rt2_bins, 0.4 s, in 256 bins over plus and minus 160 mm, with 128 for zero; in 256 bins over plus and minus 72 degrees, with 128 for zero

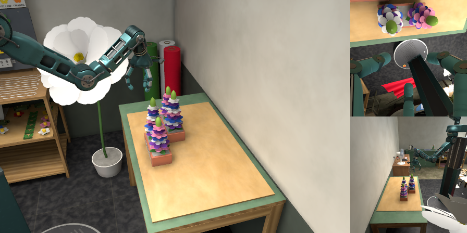R 563 -112 1123, -21 -11 -97, -89 -40 23, 70, tips 0 -43 153, 37 22 152, -37 22 152. Base. Camera -191 -1028 1731, 61 57 -55, 68 -73 -1

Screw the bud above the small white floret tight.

0 105 133 136 129 127 105 134 128 128 128 128 128 128 128 128 128 128 128 128
